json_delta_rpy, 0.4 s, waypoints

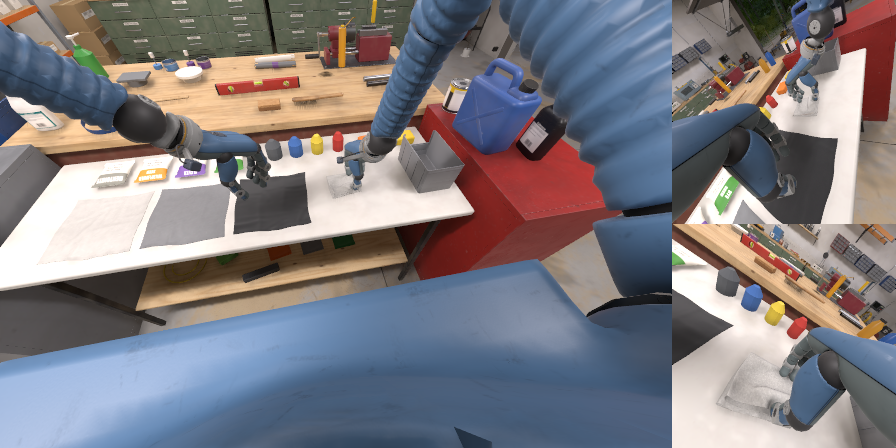R 763 -218 828, 3 0 -100, 100 0 3, 61, tips 27 33 197, 37 118 199, 7 122 199, -22 120 194. L 638 149 970, 0 0 -100, -70 71 0, 43, tips 27 -41 198, 37 -109 200, 7 -109 200, -22 -110 194. Camera 93 -13 1473, 57 -11 -81, -19 -98 0

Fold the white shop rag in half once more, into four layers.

{"right": {"position": {"x": -0.1, "y": 0.1, "z": 15.0}, "rotation": {"roll": 0.0, "pitch": -0.8, "yaw": 0.1}, "grip": 0.32, "thumb": {"thumb_x": 0.6, "thumb_y": 4.9, "thumb_z": 0.4}, "index": {"index_x": -0.7, "index_y": -3.3, "index_z": 0.6}, "middle": {"middle_x": 0.0, "middle_y": -3.1, "middle_z": -0.2}, "ring": {"ring_x": 0.0, "ring_y": -0.3, "ring_z": -0.1}}, "left": {"position": {"x": 0.4, "y": -0.5, "z": 0.4}, "rotation": {"roll": 0.1, "pitch": -0.2, "yaw": 0.1}, "thumb": {"thumb_x": 0.3, "thumb_y": -0.1, "thumb_z": 0.0}, "index": {"index_x": 0.0, "index_y": -0.2, "index_z": 0.0}, "middle": {"middle_x": 0.0, "middle_y": -0.5, "middle_z": 0.0}, "ring": {"ring_x": 0.0, "ring_y": -0.4, "ring_z": 0.0}}}
